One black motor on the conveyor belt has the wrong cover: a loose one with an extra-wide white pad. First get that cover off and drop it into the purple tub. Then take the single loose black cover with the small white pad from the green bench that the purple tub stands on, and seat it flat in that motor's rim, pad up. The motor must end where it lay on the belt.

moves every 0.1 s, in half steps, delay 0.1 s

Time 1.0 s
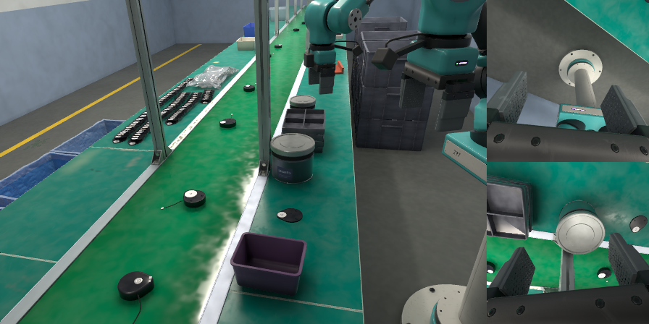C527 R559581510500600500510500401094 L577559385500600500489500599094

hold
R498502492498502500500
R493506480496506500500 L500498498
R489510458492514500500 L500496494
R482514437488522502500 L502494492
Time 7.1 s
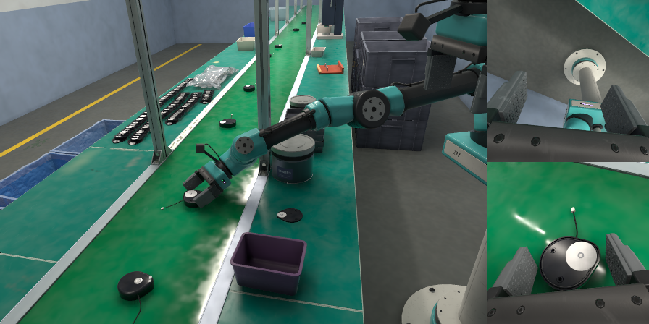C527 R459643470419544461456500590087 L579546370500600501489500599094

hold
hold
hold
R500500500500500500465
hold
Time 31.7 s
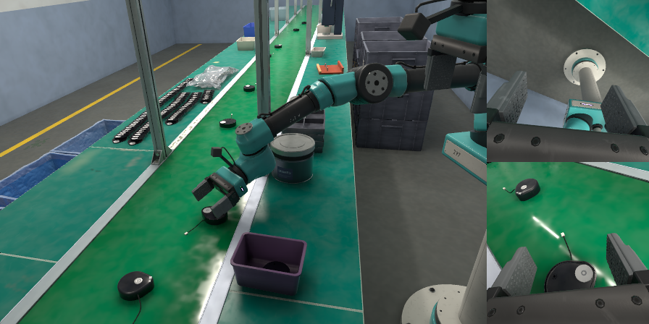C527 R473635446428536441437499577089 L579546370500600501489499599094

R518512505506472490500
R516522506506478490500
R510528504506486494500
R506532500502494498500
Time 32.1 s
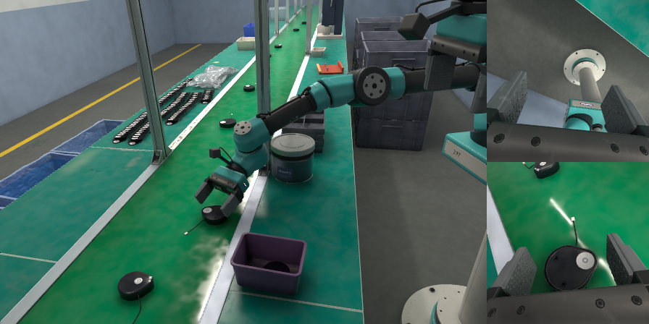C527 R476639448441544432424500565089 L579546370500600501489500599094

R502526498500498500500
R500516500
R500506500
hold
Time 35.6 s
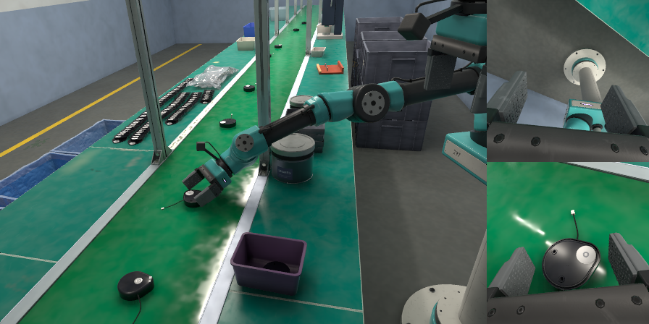C527 R460639470419544461456500590094 L579546370500600501489499599094

R521432473502492498500
R529426461504488496500
R533426455504486494500
R531430457502486494500
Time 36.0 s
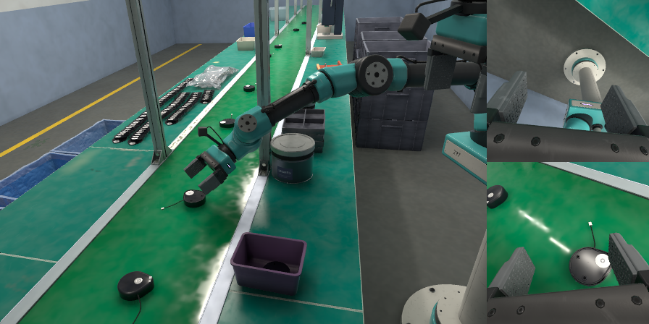C527 R466624462424547455449499586094 L579546370500600501489499599094

R523448467502488496500
R513468480
R506486490500498498500
hold
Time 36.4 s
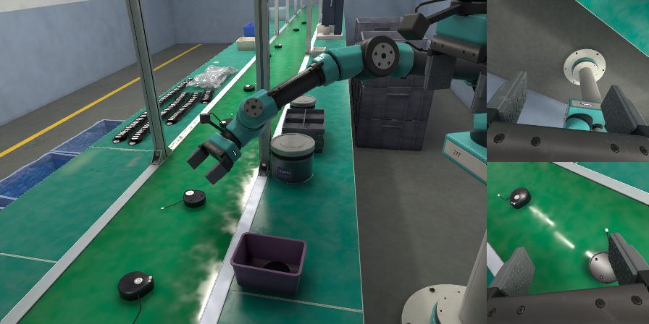C527 R470616457427549452445500583094 L579546370500600501489500599094

hold
hold
hold
hold
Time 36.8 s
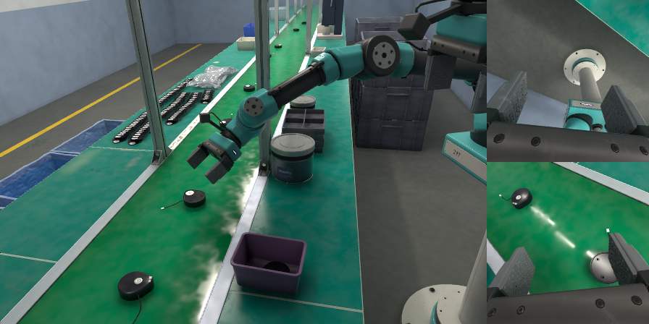C527 R470616457427549452445500583094 L579546370500600501489500599094

hold
hold
hold
hold
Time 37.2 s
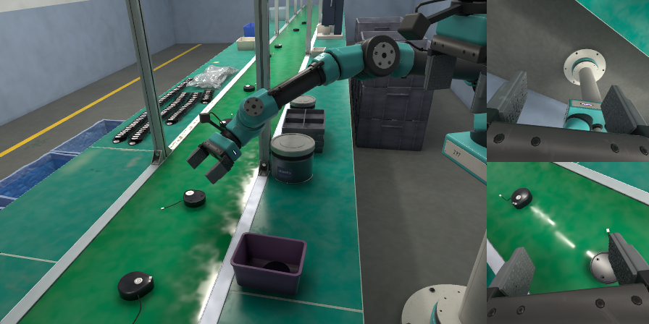C527 R470616457427549452445500583094 L579546370500600501489500599094

done
